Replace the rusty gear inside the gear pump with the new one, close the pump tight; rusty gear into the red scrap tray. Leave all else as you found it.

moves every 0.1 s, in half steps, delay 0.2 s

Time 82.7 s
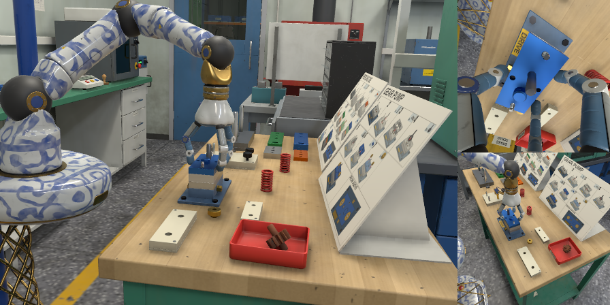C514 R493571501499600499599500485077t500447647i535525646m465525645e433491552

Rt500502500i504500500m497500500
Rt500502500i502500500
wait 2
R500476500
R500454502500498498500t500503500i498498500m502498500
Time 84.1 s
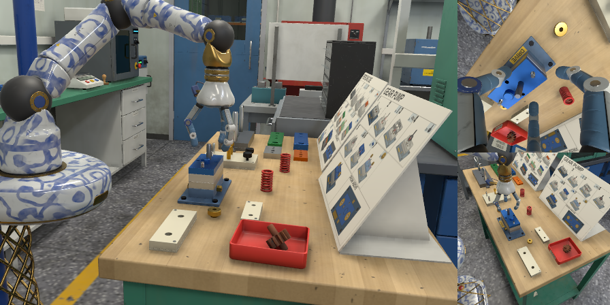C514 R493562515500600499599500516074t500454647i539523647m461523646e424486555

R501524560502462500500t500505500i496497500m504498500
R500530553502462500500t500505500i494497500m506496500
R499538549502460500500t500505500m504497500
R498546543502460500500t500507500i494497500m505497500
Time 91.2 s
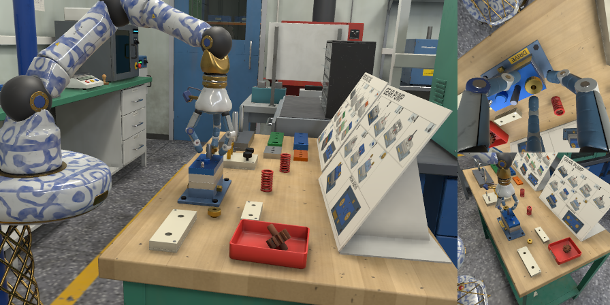C514 R492566514500600500593500536047t500468646i527515646m472516647e424484553

R530502511
R516500539
R515500553t500503500
R517502553t500509499
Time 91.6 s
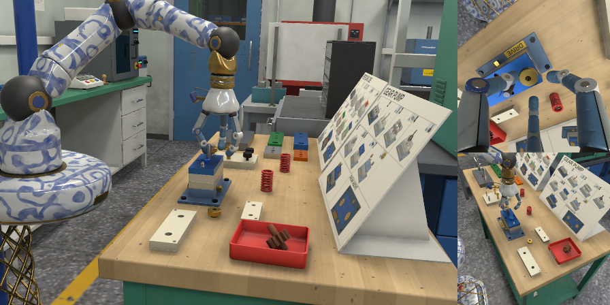C514 R497566513499600500593500536049t500465647i527515646m472516647e428486552

R475502535t500514498
R427500514t500513498
R429496486t500502500
R466498461t500498501
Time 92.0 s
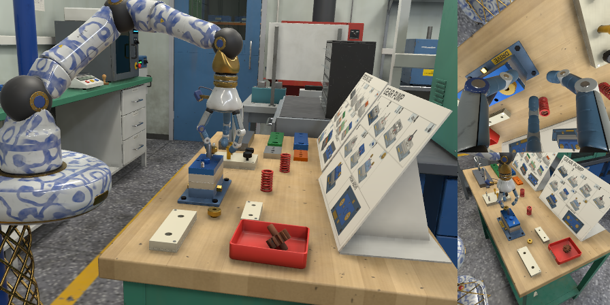C514 R497566523500600500593500536048t500468647i527515646m472516647e425487556

R483502449t500497500e507494487
R483500449t500498500m497495500
R524500460m496488500
R570500481m502487499
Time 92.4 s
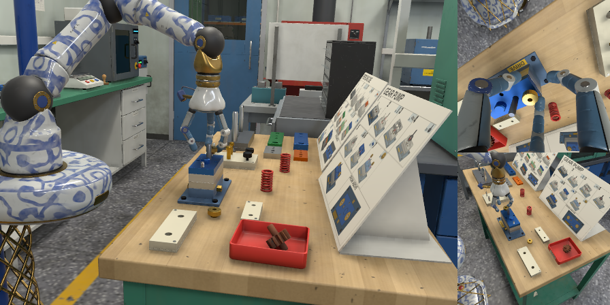C514 R488566518501600501593499536050t500469647i527515646m477529646e419482555

R569502512m500494499
R534500539m500498500
R517498551
R517502553t500507498m500501500
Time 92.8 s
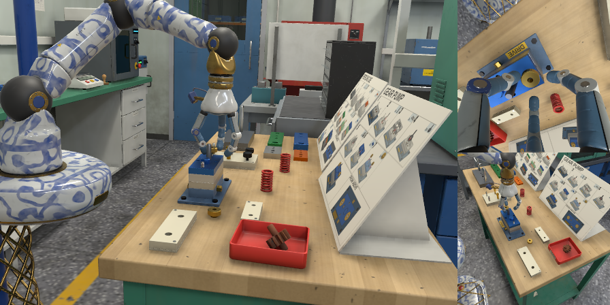C514 R497566513499600500593501536048t500467647i527515646m472516646e428486552

R477502538t500513497
R429500514t500513497
R429496486t500503499
R468498462t500498501
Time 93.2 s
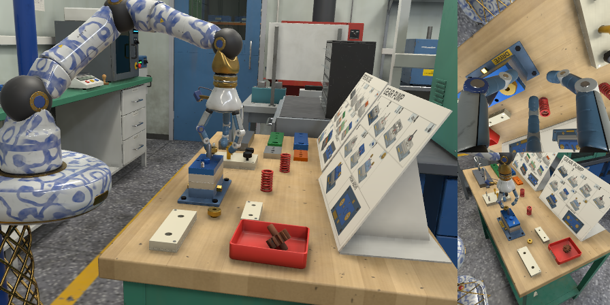C514 R497566523500600500593500536048t500467646i527515646m472516646e425487556

R483502449
R483500449m495492501
R524500460m494485501
R572500484m501485499
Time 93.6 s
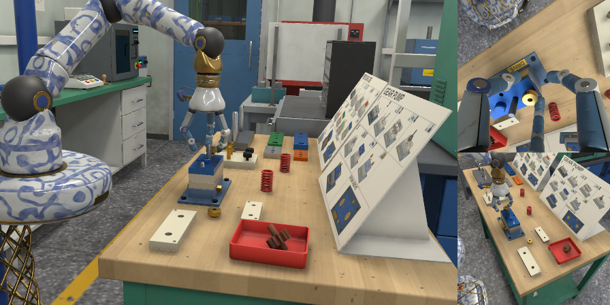C514 R488566518501600501593499536050t500469646i527515646m477529646e419482555

R571502514m502496499
R534500539m501501500e515524516
R517498551m501502500
R517502551t500508498
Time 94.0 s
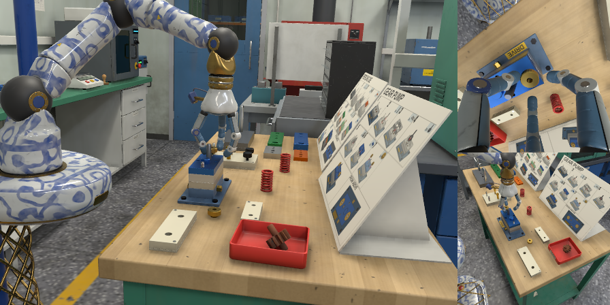C514 R497566514499600500593501536049t500466647i527515646m471514647e428486552

R477502536t500513498
R429500514t500512498
R431496486t500503500
R466498461t500498500
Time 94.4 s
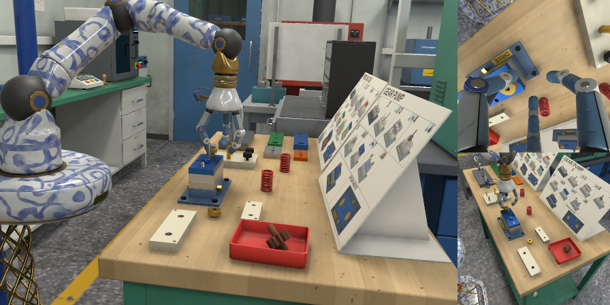C514 R497566523500600500593500536048t500467647i527515646m472516647e425487556

R483502449
R483500449m496495500
R522500460m495488500
R570500481m501486499
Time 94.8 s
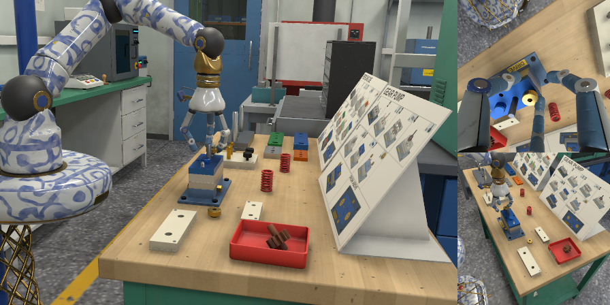C514 R488566518501600501593499537049t500469646i527515646m478528646e419482555

R569502514m500494500
R534500539m500498500
R517498551
R517500551t500508499m500501500
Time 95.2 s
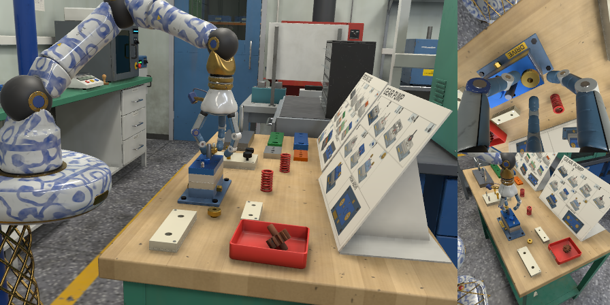C514 R497566513499600500593501536048t500466647i527515646m472515646e428486552

R477502536t500512498
R429500514t500512497
R429496486t500503499
R466498461t500499500
